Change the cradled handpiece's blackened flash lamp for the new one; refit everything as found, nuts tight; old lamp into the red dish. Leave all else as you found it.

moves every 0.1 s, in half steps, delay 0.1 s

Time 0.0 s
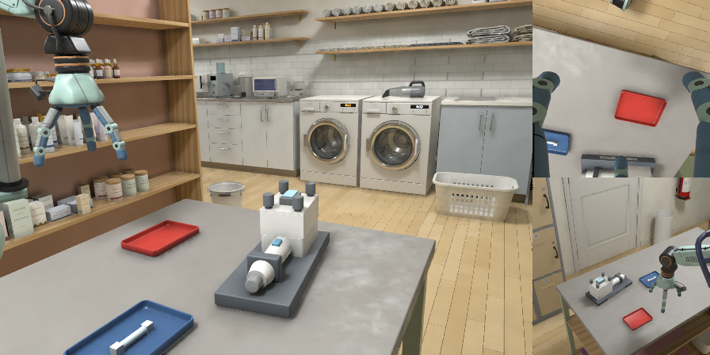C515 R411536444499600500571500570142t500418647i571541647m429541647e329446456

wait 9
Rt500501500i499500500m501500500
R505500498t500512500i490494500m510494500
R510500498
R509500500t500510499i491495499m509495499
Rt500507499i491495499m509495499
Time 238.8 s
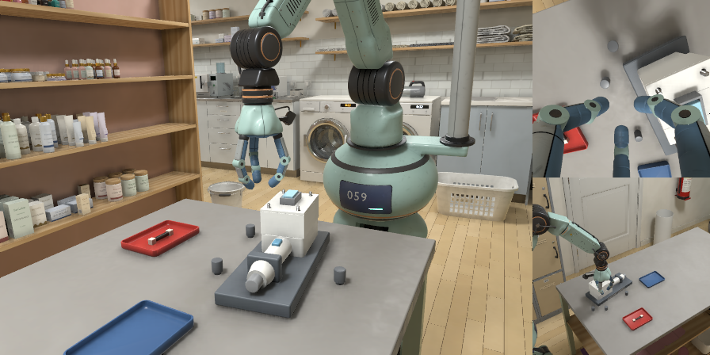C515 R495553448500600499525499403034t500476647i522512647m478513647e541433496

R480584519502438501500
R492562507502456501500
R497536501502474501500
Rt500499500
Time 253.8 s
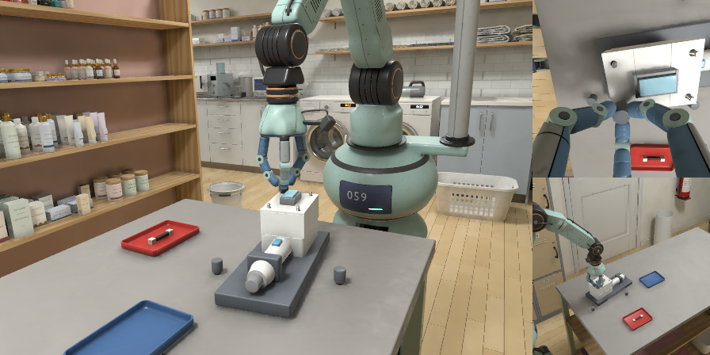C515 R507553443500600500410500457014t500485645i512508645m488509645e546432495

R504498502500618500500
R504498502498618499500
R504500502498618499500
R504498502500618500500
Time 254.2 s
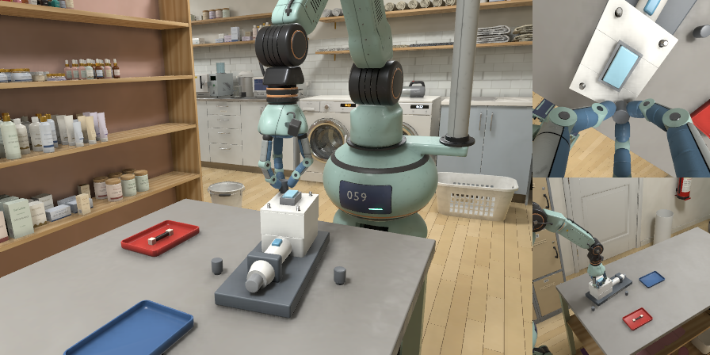C515 R507553443500600500410500543014t500485645i513508646m488509645e546432495

R502498501501618498500
R502500501499616497500
R502498501498618499500
R503498499500614500500t500508496i489494494m508492494
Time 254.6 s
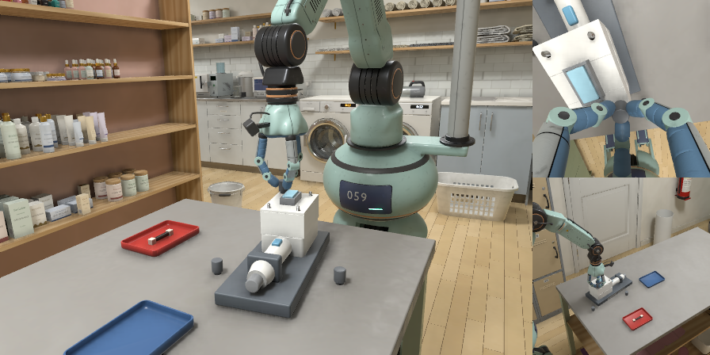C515 R507553444500600500477500597014t500484646i513507646m489508645e546432495

R503496499500590500500t500503498i496498498m503497498
R503494499500562500500t500499500i501501500m499501500
R500494500500512500500t500497500i503502500m497502500
R500496500500462500500t500497500i503502500m496502500
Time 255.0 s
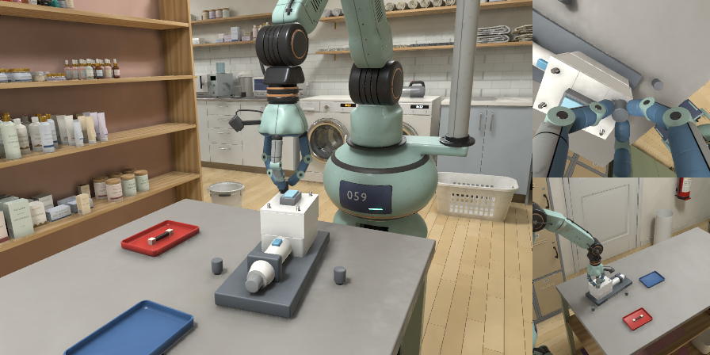C515 R507552443500600500533500594017t500482646i515507646m487509646e546432496

R500498500500422500500i502502500
R500500500500394500500i502502500m497502500
R500500500500386500500t500499500i502502500m497501500
R500500500502382501500t500498501m497501501
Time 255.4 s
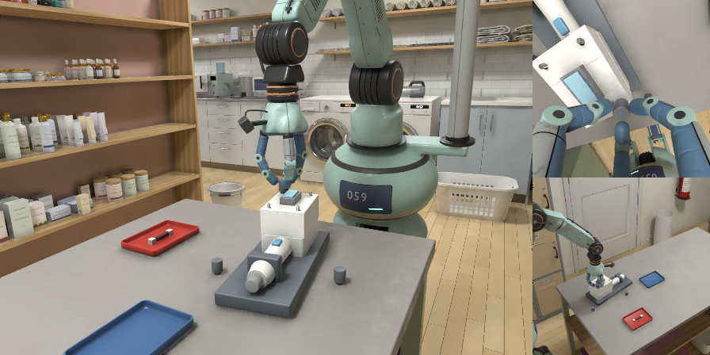C515 R507552443500600500471500596024t500479646i517510646m484511645e547431496

R500500500499382502500i502501501
R500500500500382500500m498500501
R500500500500382500500
R500502500500382500500
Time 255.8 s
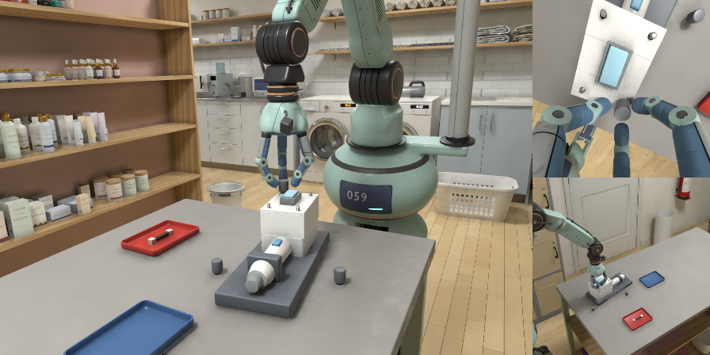C515 R507552444500600500412500548028t500478647i519511646m481511646e547431496

R500500500500382500500
R500500500502384501500
R500500500501382503500
R500500500500382500500
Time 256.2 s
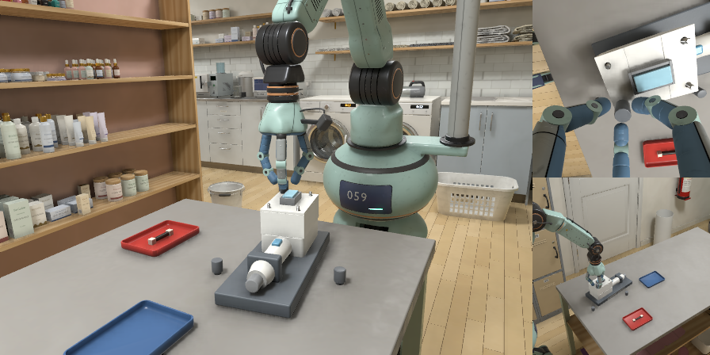C515 R507552443500600500412500453029t500478647i520511647m481511647e547431496

R500500500500382500500
R500500500500382500500
R500500500500382500500
R500500500502382501500
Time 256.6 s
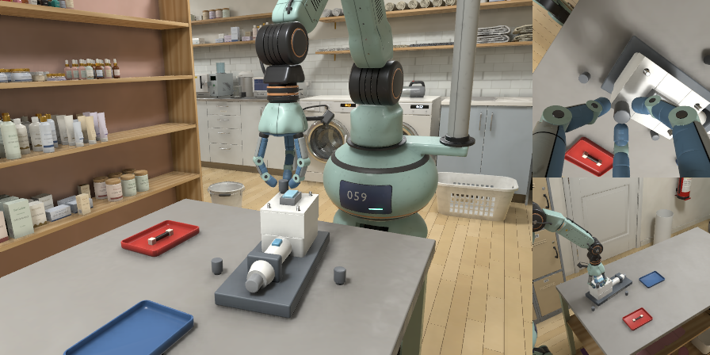C515 R507552444500600500482500402029t500478647i520511647m481511647e547431496

R500500500502382501500
R500500500500382500500
R500500500500382500500
R500500500499384502500
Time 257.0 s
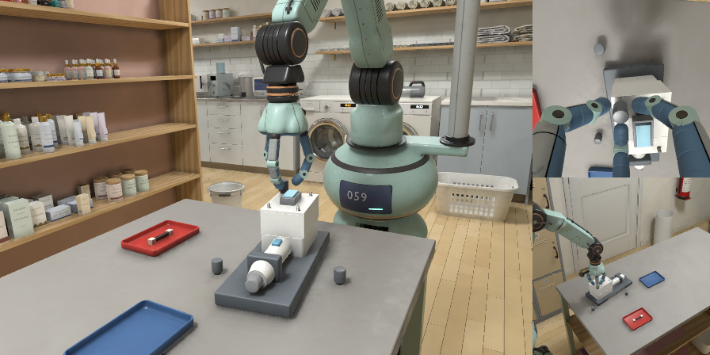C515 R507552444500600500565500424029t500478647i520511647m481511647e546431496

R500500500499382502500
R500500500502382501500
R500500500502382501500
R500500500500386500500t500506500i495498500m504498500
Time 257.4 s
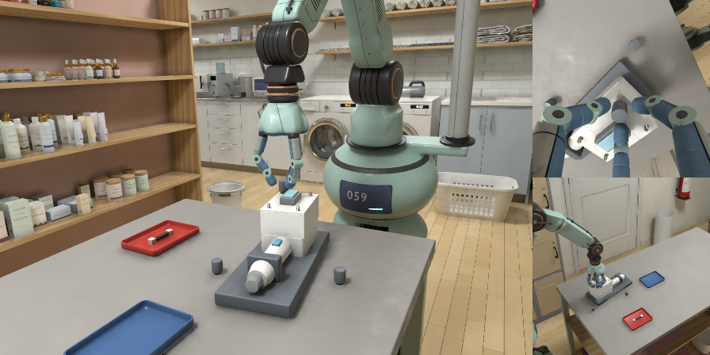C515 R507552444500600500600500503029t500478647i520511647m481511647e547431496

R500502500500408500500
R500504500500436500500t500506500i495497500m504498500
R500502500500466500500t500502499i499499499m501499499
Rt500505497i495497497m505497497
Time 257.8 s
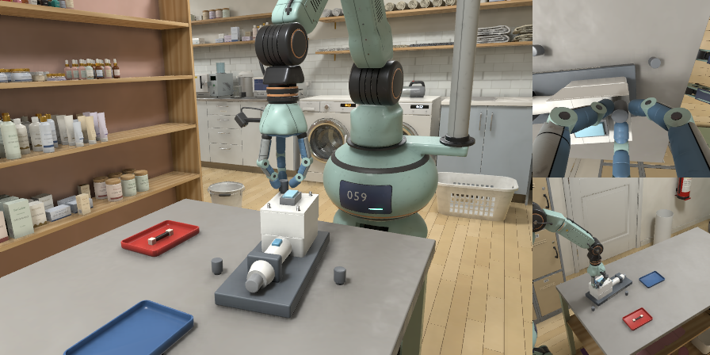C515 R507552443500600500580500560019t500482647i515509647m484509647e546432496

Rt500509495i490494494m510494494
Rt500513494i486492492m514492492
R500500500500504500500t500514493i486492492m514492492
R500500500500524500500t500514493i486492492m514491492
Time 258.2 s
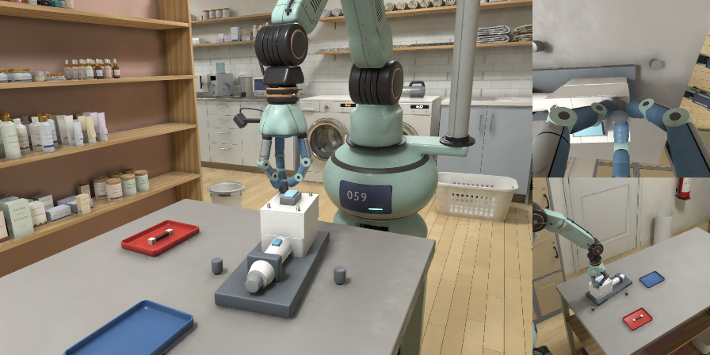C515 R507553444500600500579500561015t500483646i512507645m487508645e546432495

R502498501500548500500t500514493
R502498501500578500500
R500500500500604500500
R500498500500616500500
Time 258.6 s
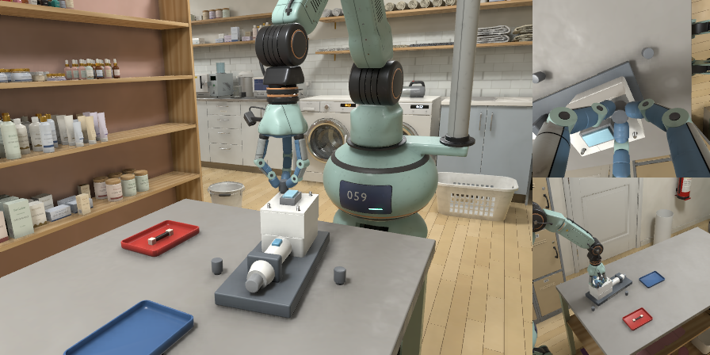C515 R507553443500600500598500520014t500484646i512507645m487508645e546432495

R500498500498618499500
R500500500498618499500
R500498500500618500500
R500498500501616498500
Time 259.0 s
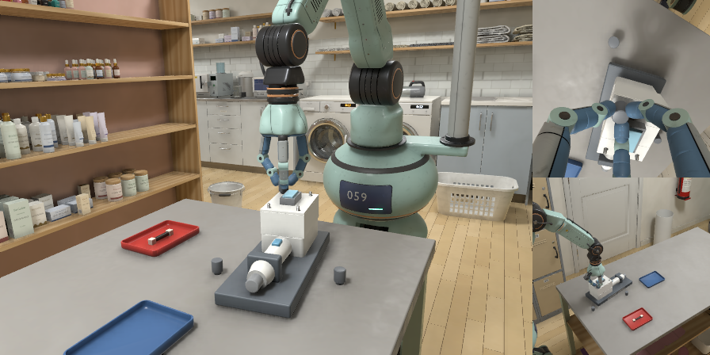C515 R507553443500600500583500445014t500484646i512507645m487508645e546432496

R501498503501618498500i486491491m514489491
R501498503500620500500
R501498503500620500500
R501498503498618499500
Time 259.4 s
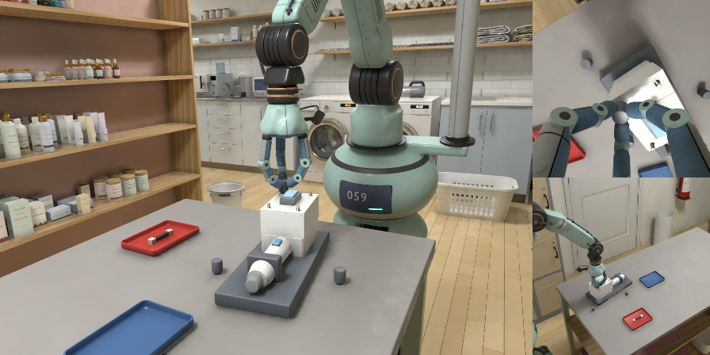C515 R507553443500600500499500400014t500485646i512508645m487508645e546432495

R501498503498618499500
R501498503500618500500
R501498503501618498500
R501498503499618497500
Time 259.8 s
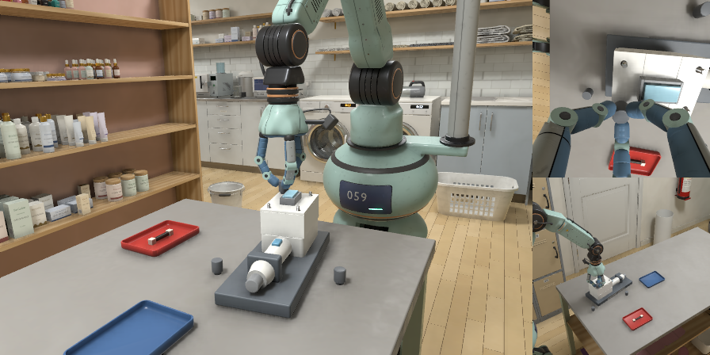C515 R507553443500600500421500438014t500485646i512508645m487508645e546432495

R503498504500618500500
R503498504500616500500
R503498504500616500500
R503498504500618500500
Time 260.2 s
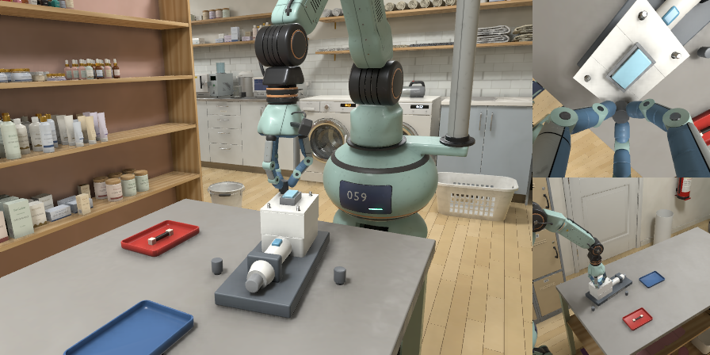C515 R507553443500600500402500522014t500485646i512508645m488508645e546432495

R504498502498618499500
R504498502498616499500
R504498502500618500500
R504498502501618498500
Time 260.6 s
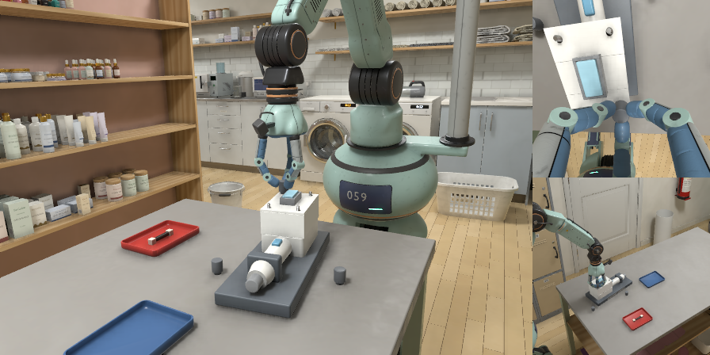C515 R507553443500600500455500589014t500484646i513507645m488508645e546432495

R502498501498614499500t500510495i488493493m510491494
R502496501500592500500t500504498i496498498m503497498
R502494501500560500500t500499500i501501500m499501500
R503494499500512500500t500498500i503502500m497502500
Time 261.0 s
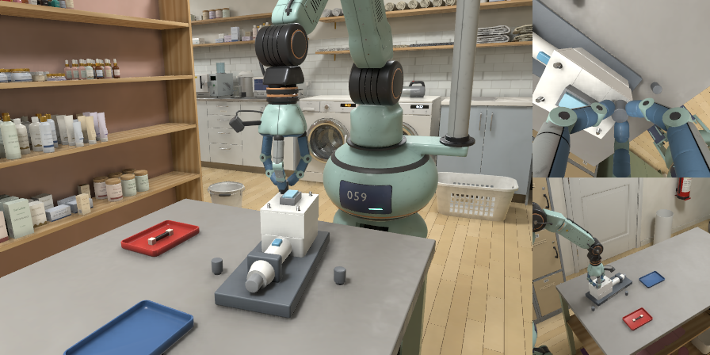C515 R507553444500600500523500597015t500483646i513507645m488508645e546432495

R502494501500464500500t500497500i503503500m497502500
R500498500500422500500
R500500500500398500500i501501500
R500500500500388500500t500498500i501501501m498501501
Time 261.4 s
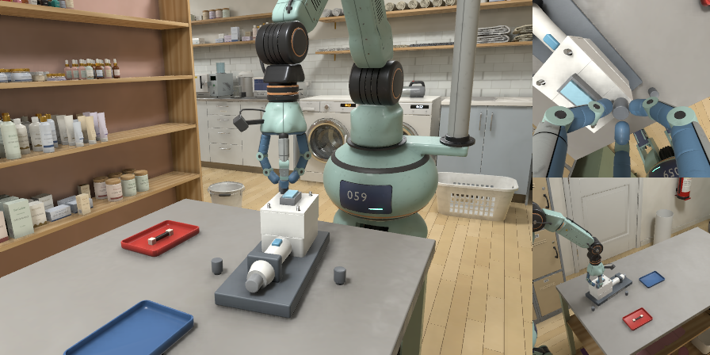C515 R507552443500600500493500600022t500480646i517510645m485510645e547431496

R500500500500386500500i502501501m497501501
R500500500500384500500t500498500
R500500500500386500500
R500500500499384502500i501501500
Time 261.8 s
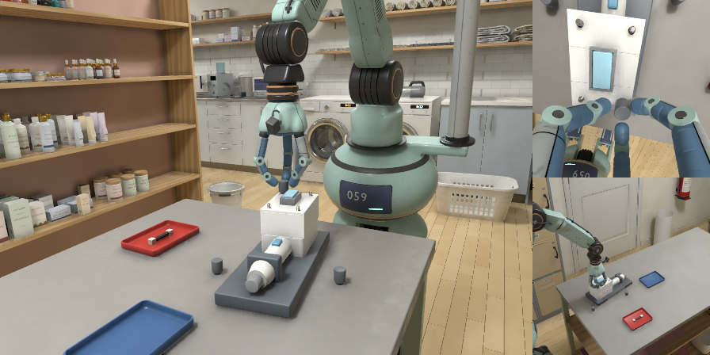C515 R507552443500600500427500568026t500478646i518510646m482511646e547431496

R500500500499386502500m499500500
R500500500502386501500
R500500500502386501500
R500500500500384500500
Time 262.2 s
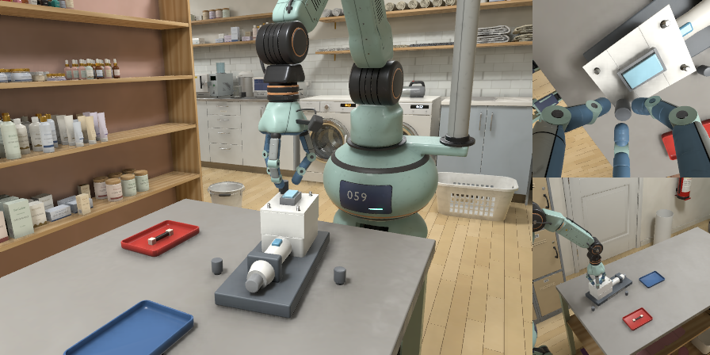C515 R507552444500600500403500478028t500478646i519511646m481511646e547431496

R500500500500386500500
R500500500500386500500
R500500500500386500500
R500500500502386501500
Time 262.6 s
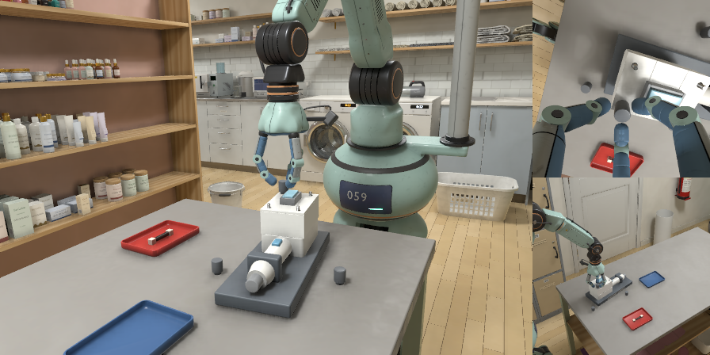C515 R507552444500600500454500411028t500478646i519511646m481511646e547431496

R500500500501384503500
R500500500500386500500
R500500500500386500500
R498500499500386500500
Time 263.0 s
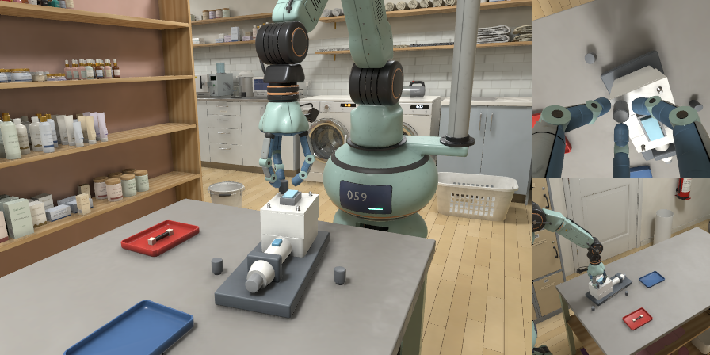C515 R507552444500600500537500407028t500478646i519511646m481511646e547431496

R500500500502390501500t500505500i497498500m503498500
R500502500502410501500
R500504500500436500500t500505500i497498500
R500504500500466500500t500504500i496498500m503498500
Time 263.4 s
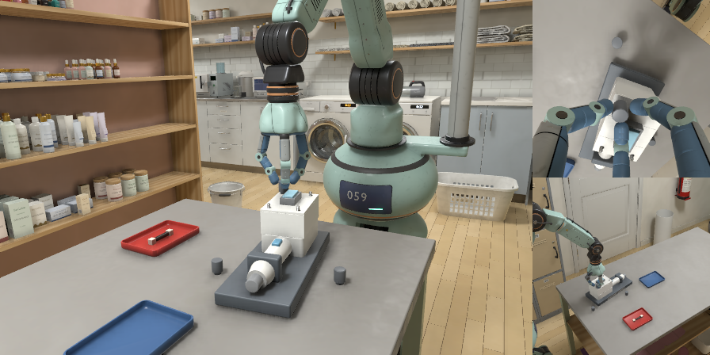C515 R507552443500600500590500457022t500482647i517510646m483510646e546432496

Ri497498500m503498500
Rt500503498i496498498m504498498
Rt500509495i490494494m510494494
R500500500500504500500t500514492i484491489m517490489
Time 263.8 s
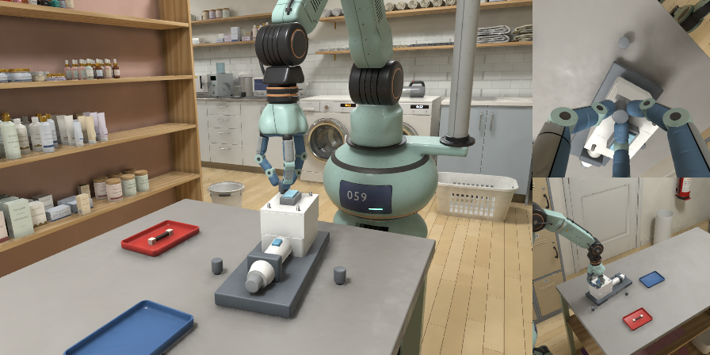C515 R507552443500600500594500465016t500484646i513508646m485509646e546432495

R500498500500524500500t500519490i479488486m522487485
R502498501498548499500t500513494i486492492m516490491
R502498501498576499500m515490491
R500498500500598500500i487493492
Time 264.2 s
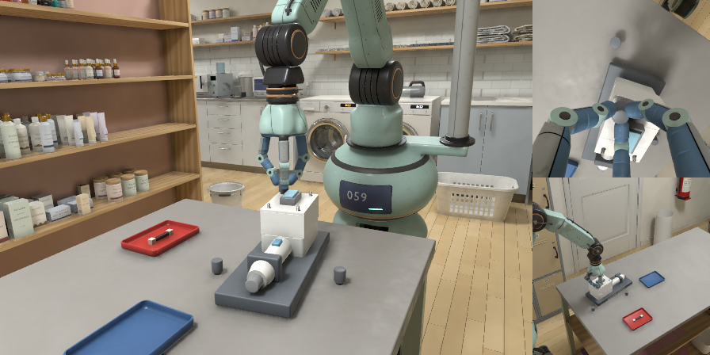C515 R507553443500600500582500442014t500485646i512507644m486508645e546432495

R500498500500610500500t500515492i484491490m518489489
R500498500500610500500t500516491i482490488m520487487
R500498500500610500500t500518489i480488485m522485484
R500498500498612499500t500518490
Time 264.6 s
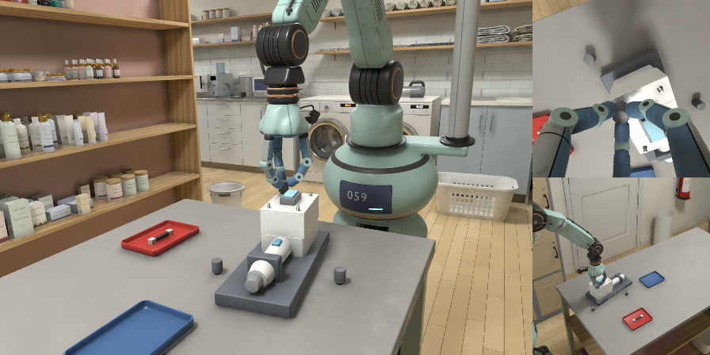C515 R507553443500600500525500403013t500486645i512507645m487509645e546432495

R500498500498612499500
R499498502500612500500i480489486
R499498502500610500500
R501498503498606499500
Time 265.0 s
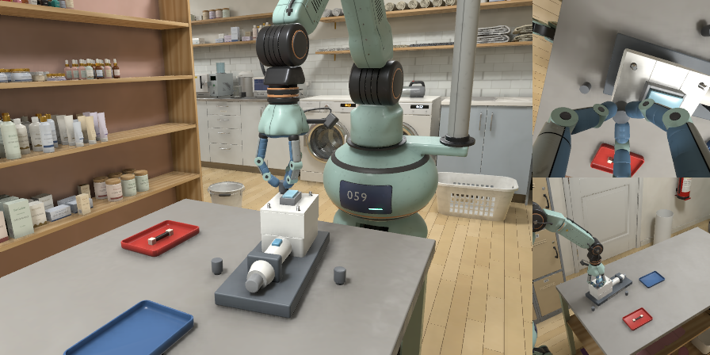C515 R507553443500600500444500417013t500486645i512507644m487509645e546432495

R501498503498590499500
R501498503501576498500
R501498503501568498500
R501498503500564500500
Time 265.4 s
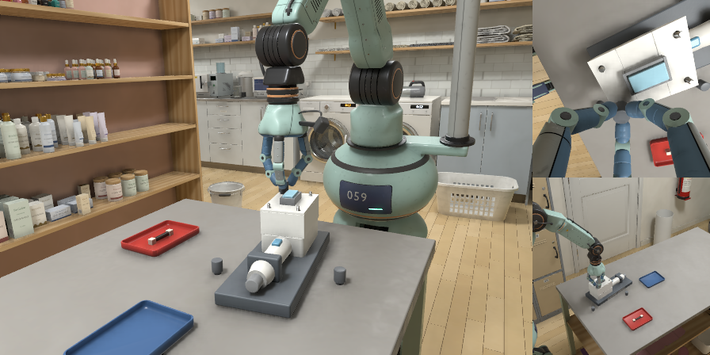C515 R507553443500600500402500478013t500486645i513507645m487509645e546432495

R501498503500564500500t500517490i478489485m520483484
R501498503500564500500
R501498503500564500500
R501498503500564500500
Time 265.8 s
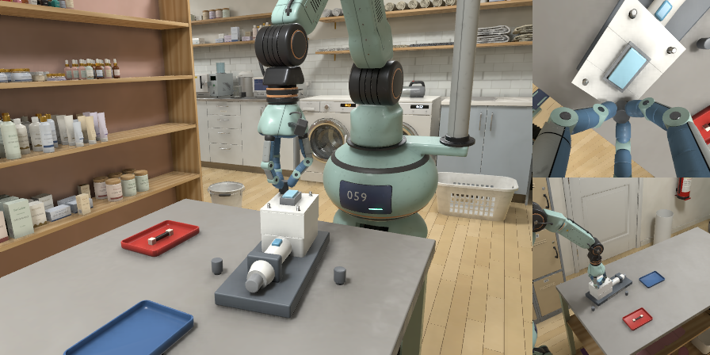C515 R507553443500600500404500526013t500486645i513506645m488510645e546432495

R501498503500566500500i477491485m518482485
R501498503500564500500
R502498501500564500500i475494485m515480486
R502498501500562500500
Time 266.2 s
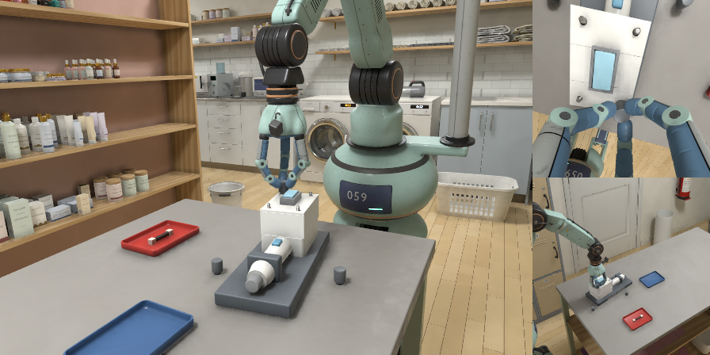C515 R507553443500600500427500568013t500486645i515504644m491511644e546432495

R502498501500548500500i474495485m514479486
R502498501500530500500
R500500500500494500500t501518490i473497485m512477486
hold
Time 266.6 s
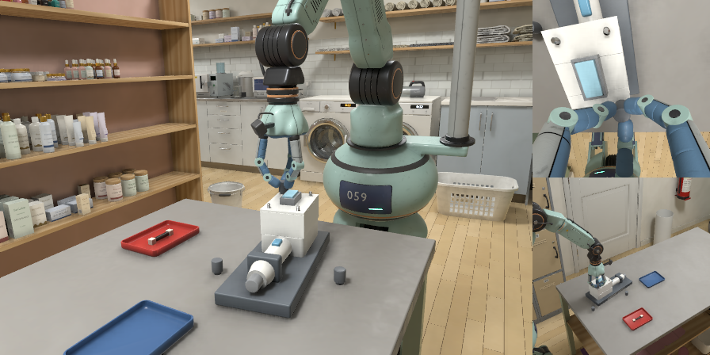C515 R507553443500600500449500586013t500486645i515503644m491511644e546432495

Rt501518490i472498485m512477486
hold
Rt501518490i472498485m512476486
Rt501514493i479495489m512483490
Rt500505498i492499497m504494497
Rt500499500i501501500m499500500
Rt500497500i502502500m497501500
Rt500495500i503503500m495502500
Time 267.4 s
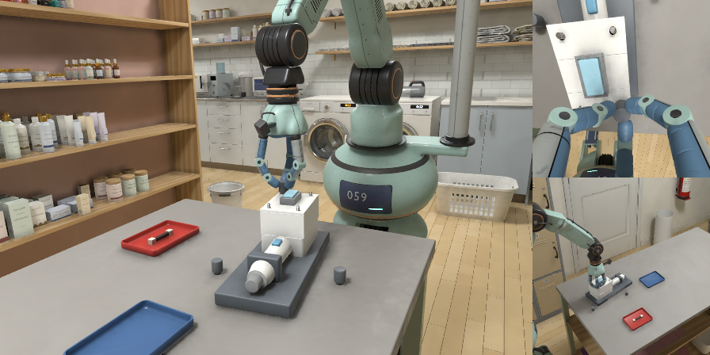C515 R507553443500600500444500583017t500484646i517504645m490512645e546432495

Rt500493500i504506501m492501501
Ri504507501m493500501
Ri502505501m494500501
R500496500t500499501m497500501
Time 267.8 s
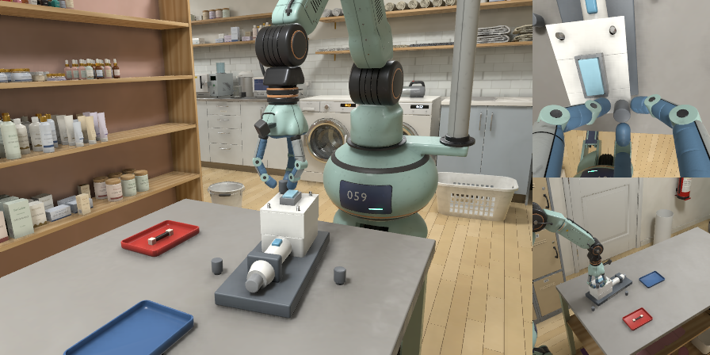C515 R507553443500600500444500583029t500477646i520510646m482512645e546432495

R500478500m498500501
R500454500
R502430501
R501420503500496500500
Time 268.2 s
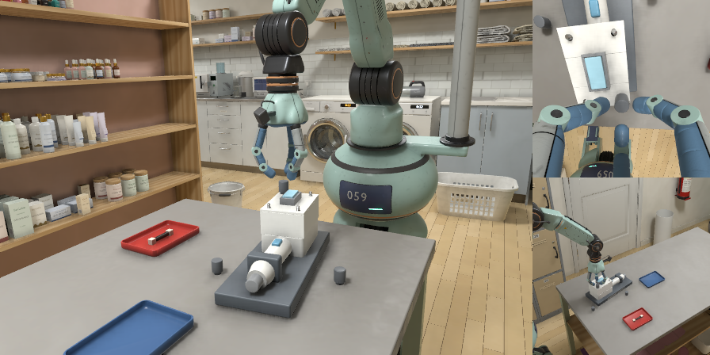C515 R507546443500600500444500583031t500477647i521512646m479512646e548430498

R500434509500470500500
R498460519500442500500
R496496531502418501500
R495526542502404501500
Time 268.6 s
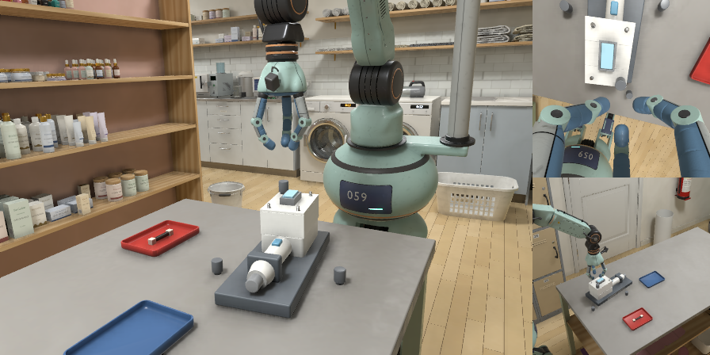C515 R507534446500600499422500562031t500477647i521512646m479512647e553426505

R496540545503398499500t500499500
R497544543503396499500
R497550538500392500500
R496552536500392500500
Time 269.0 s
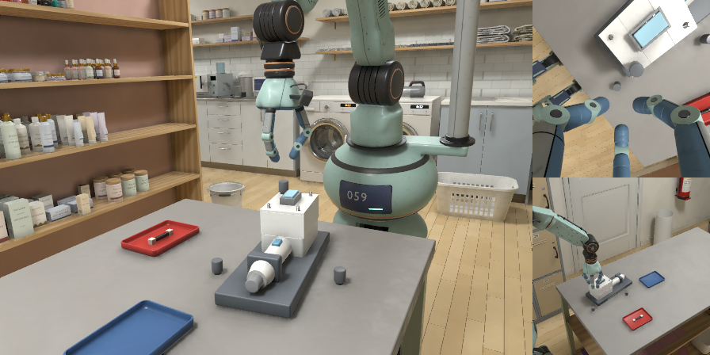C515 R506543456500600500401500489032t500476647i521512646m479512647e552425506

R497554530502394501500
R498558523500396500500
R499564515500420500500
R499568506500446500500
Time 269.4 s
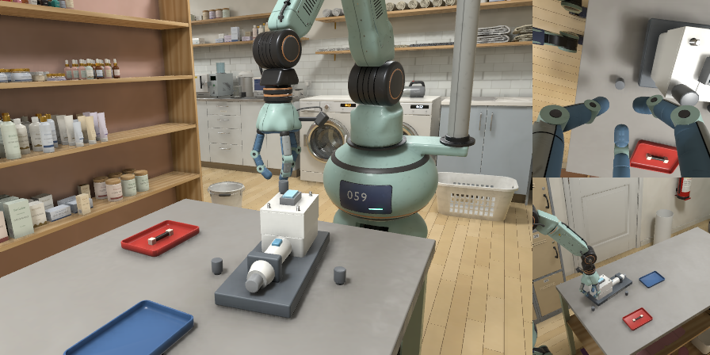C515 R505555462500600500436500423032t500476647i521512646m479512647e548427504

R500558500500472500500
R500544500
R500524500
hold
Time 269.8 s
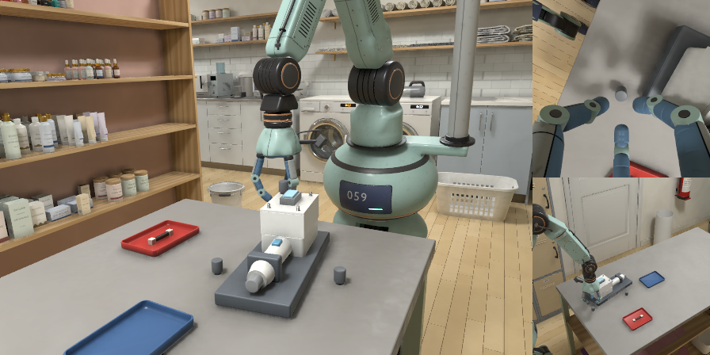C515 R505567462501600501451501413032t500476647i521512646m479512647e542432497

R500500500
hold
R500502500
R500514500
R500530500
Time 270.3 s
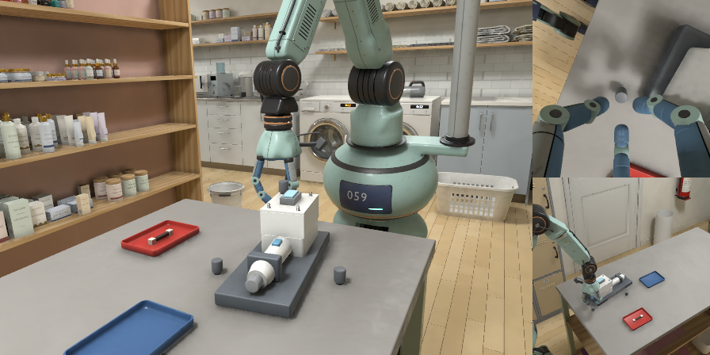C515 R505568462500600500451500413032t500476647i521512646m479512647e541433497

R497544501
R497550501499500502500
R500540500
R501526498
